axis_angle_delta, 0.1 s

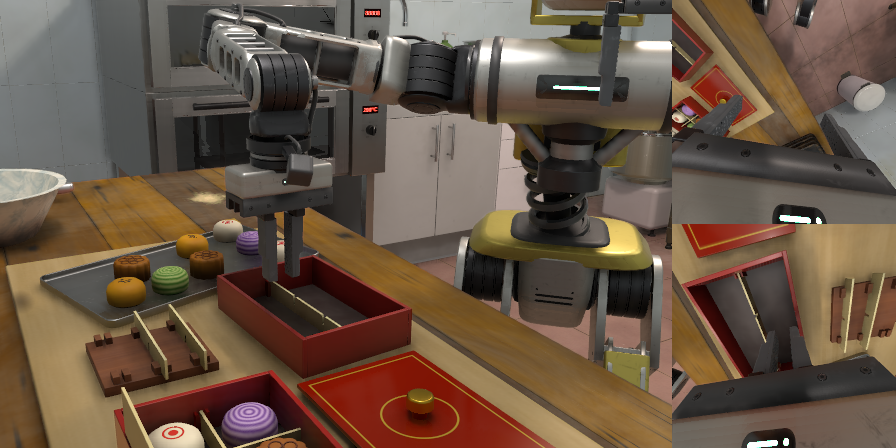R 422 -321 103, 0 0 -100, 75 -67 0, 18. L 398 69 312, 0 0 -100, 0 100 0, 110. Base. Camera 1115 -53 386, -92 -27 -30, -28 96 1

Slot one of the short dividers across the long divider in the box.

right position: 4.0 -3.8 -0.1; rotation: 0.00 0.00 -1.00 1.4
left position: 0.0 0.0 0.0
base: 0.0 0.0 0.0
